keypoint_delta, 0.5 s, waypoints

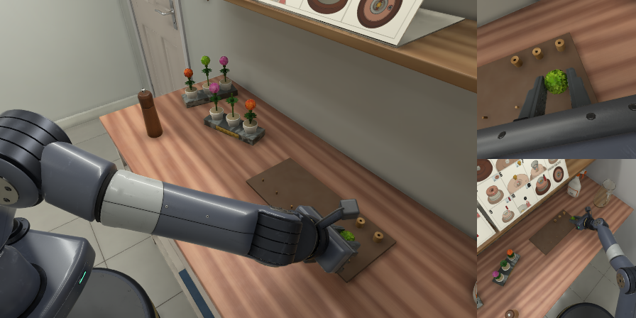R 181 506 334, 67 64 38, 50 0 -87, 30. Base. Camera 568, -3 66 75, 100 4 0

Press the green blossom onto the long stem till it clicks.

R433455646470499524481499544 B500500500
